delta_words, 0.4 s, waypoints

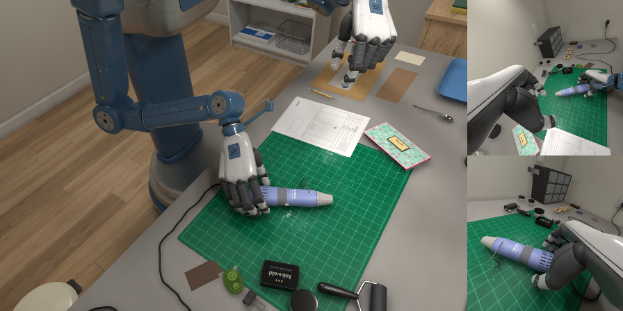R 27 777 557, 37 92 -16, -15 -12 -98, 85, tips 22 13 176, 30 120 178, 6 120 178, -18 120 173, -39 123 155. L 241 504 739, -28 96 -8, -12 5 99, 39, tips 21 -24 177, 22 -108 178, 9 -62 105, -14 -57 94, -30 -55 85. Camera 807, -6 73 68, 100 8 0

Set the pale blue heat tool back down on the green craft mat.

R left 2 up 32 open 1t500500500i500500500m500500500r500500500l500500500 L right 0 close 1t500500500m500500500r500500500l500500500
